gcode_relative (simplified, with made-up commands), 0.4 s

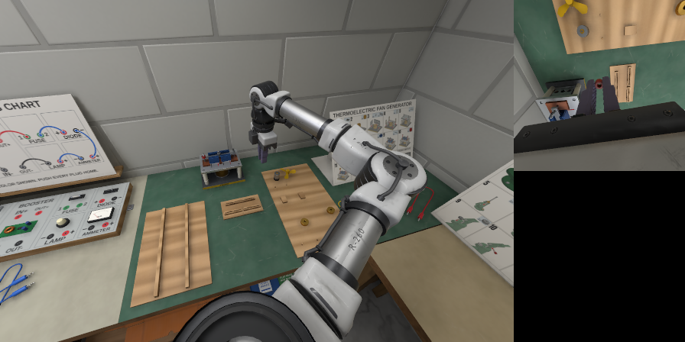R 765 -112 160, -1 0 -100, -97 -23 1, 12. Base. Camera 251 -13 591, 72 -11 -69, -15 -99 0

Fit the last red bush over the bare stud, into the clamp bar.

G91 G1 X65.3 Y60.3 Z16.3 A0.0 B0.2 C1.9 S6.7
